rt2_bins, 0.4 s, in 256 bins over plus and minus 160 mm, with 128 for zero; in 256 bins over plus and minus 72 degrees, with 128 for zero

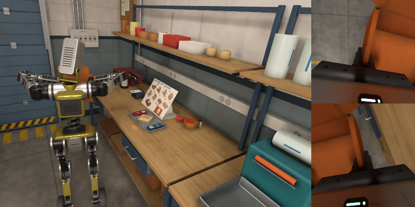R 483 -154 93, 42 0 -91, 1 -100 0, 9. L 475 86 92, 42 0 -91, 1 -100 0, 9. Base. Camera -1485 -115 890, 86 -31 -41, -31 -95 7

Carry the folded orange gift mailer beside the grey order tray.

0 128 128 128 128 128 128 255 128 128 128 128 128 128 255 153 125 104
